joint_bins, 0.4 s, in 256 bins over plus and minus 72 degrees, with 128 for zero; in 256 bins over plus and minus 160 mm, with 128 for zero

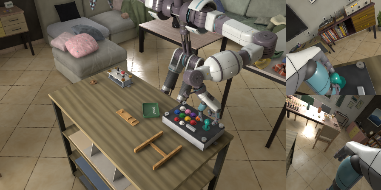R joints 116 98 -62 138 -97 99 -119, 418 -459 1313, 0 0 -100, 90 -44 -1, 119, tips 21 -14 152, 30 130 154, 6 130 155. L joints 109 83 -104 103 61 -104 133, 524 680 1007, -1 1 -100, 39 -92 -1, 23, tips 21 -28 153, 22 -88 155, 9 -54 92. Torso joints 517. Base. Camera 1390 1165 1862, -52 -61 -60, -76 65 0

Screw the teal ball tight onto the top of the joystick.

128 128 128 128 128 128 128 255 128 128 128 128 128 128 128 128 128 128 129 128 129 127 129 127 32 128 124 128 129 134 128 128 128 128 128 128 128 128
